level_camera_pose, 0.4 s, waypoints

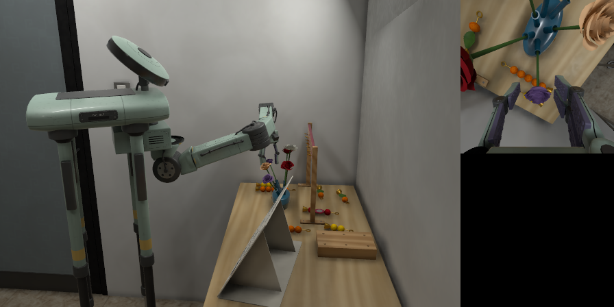R 176 633 1964, 6 99 -9, -92 2 -39, 59. Base. Camera 802, -1 29 96, 100 2 0
R544658741506599491408502461059 B500500500

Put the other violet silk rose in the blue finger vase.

R541646742506599491408502461100
